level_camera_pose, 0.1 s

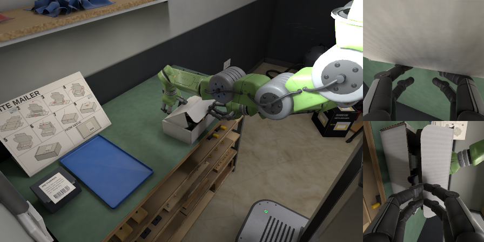R 122 598 830, -75 39 53, -32 -92 23, 0, tips 18 -5 146, 18 6 146, -18 6 146, -18 -6 146. L -68 661 937, 0 92 39, -61 31 -73, 40, tips 18 28 147, 18 -28 147, -18 -28 147, -18 28 146. Base. Camera 727, -2 62 78, 100 4 0
R531650457425539553468408523000t500500500i500500500m500500500r500500500 L483665484500592539439531427040t500500500i500500500m500500500r500500500 B500500500

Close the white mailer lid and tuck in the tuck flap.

R527650460426543552465410524000t500508497i500490496m500490496r500510496 L483666484500592539439531427040
